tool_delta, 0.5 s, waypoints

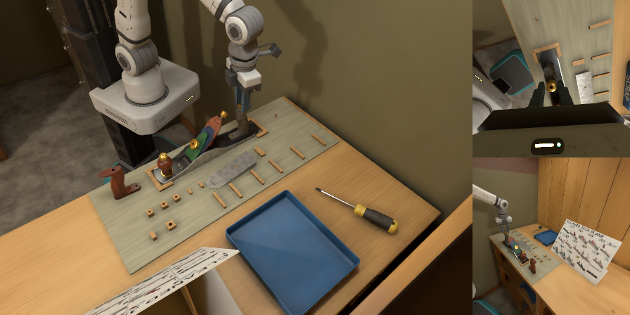R 21 559 690, 0 100 0, 44 0 -90, 26. Camera 1510, 1 75 66, 100 -1 0

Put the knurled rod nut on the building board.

R500500500500500499494
